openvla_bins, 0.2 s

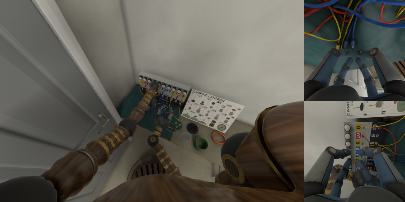R 131 70 848, 44 -73 53, -64 16 75, 36, tips 0 -27 179, 28 0 179, 0 28 179, -28 0 179. L -46 73 1045, -25 70 67, 96 24 11, 19, tips 0 19 178, 19 0 179, 0 -19 179, -20 0 179. Base. Head -10 54. Camera 946, 0 -58 -81

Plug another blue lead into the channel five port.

128 128 128 128 128 128 46 128 128 128 128 128 128 128 128 128 128 128 128 129 133 141 125 129 129 24 128 128 128 128 128 128 128 128 128 128 128 128 128 128 128 128 128
